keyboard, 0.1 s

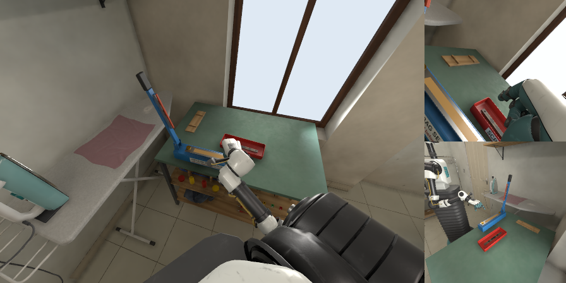R 60 586 480, -5 94 34, -11 -34 93, 71, tips 15 -12 123, 15 105 124, 6 43 75, -10 40 66, -22 39 60. Base. Head -33 46. Camera 793, 0 72 69, 100 0 0

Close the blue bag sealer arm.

> a1 r6 s1 j1 x20 thumb 0 7 0 index 0 -5 1
